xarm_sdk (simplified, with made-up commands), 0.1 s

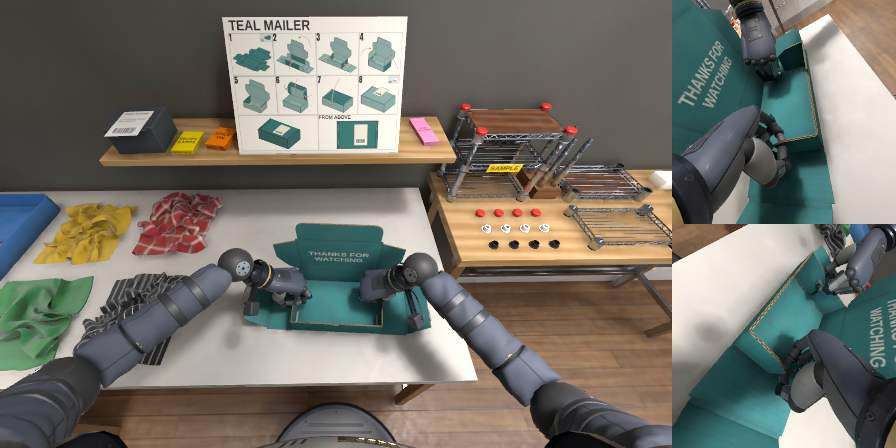R 443 -111 20, 18 -17 -97, 4 98 -17, 0, tips 16 36 107, 19 51 107, 7 45 59, -10 43 55, -22 42 50. L 422 110 36, -13 -2 -99, -30 95 2, 0, tips 15 -39 105, 19 -54 108, 6 -45 63, -10 -43 56, -22 -42 51. Base. Head 0 50. Camera 125 1 736, 64 0 -77, 0 -100 0
right.set_servo_cartesian([442.7, -110.9, 19.6, -170.0, 10.5, 179.4])
right.set_gripper_position(0)
right.move_thumb(16.4, 36.3, 106.8)
right.move_index(19.4, 50.8, 106.6)
right.move_middle(6.7, 45.4, 59.2)
right.move_ring(-10.1, 43.1, 55.1)
right.move_little(-22.1, 42.1, 50.4)
left.set_servo_cartesian([421.7, 110.3, 36.2, 178.7, -7.2, -162.2])
left.set_gripper_position(0)
left.move_thumb(15.2, -38.9, 105.0)
left.move_index(19.3, -53.7, 108.1)
left.move_middle(6.3, -44.8, 62.9)
left.move_ring(-10.0, -43.1, 55.7)
left.move_little(-22.0, -42.0, 51.0)
base.move(0.0, 0.0, 0.0)
head.move(0.0, 50.4)

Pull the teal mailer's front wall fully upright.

right.set_servo_cartesian([441.8, -113.0, 12.3, -170.0, 9.6, 179.3])
right.set_gripper_position(2)
right.move_thumb(20.1, 51.3, 98.5)
right.move_index(21.6, 41.9, 101.4)
right.move_middle(6.4, 44.7, 62.7)
right.move_ring(-10.3, 42.8, 55.7)
right.move_little(-21.7, 42.0, 50.5)
left.set_servo_cartesian([428.0, 109.4, 24.1, 177.1, -8.2, -161.5])
left.set_gripper_position(2)
left.move_thumb(19.7, -50.8, 99.0)
left.move_index(21.3, -41.9, 100.2)
left.move_middle(6.3, -44.6, 62.9)
left.move_ring(-10.3, -42.6, 55.8)
left.move_little(-21.6, -42.1, 51.2)
head.move(-0.1, 50.3)
